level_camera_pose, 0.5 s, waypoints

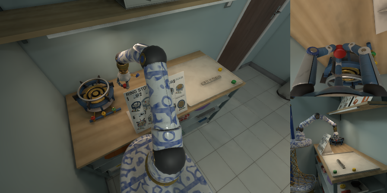R -145 677 632, -5 100 8, -51 5 -86, 25, tips 0 -17 145, 18 10 145, -21 12 147. Base. Camera 1601, 0 79 61, 100 0 0
R464669408495600508449505414025t500500500i500500500m500500500 B500500500

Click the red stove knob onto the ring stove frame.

R464669408495600508449505414010t499513493i476491487m531486481 B500518500
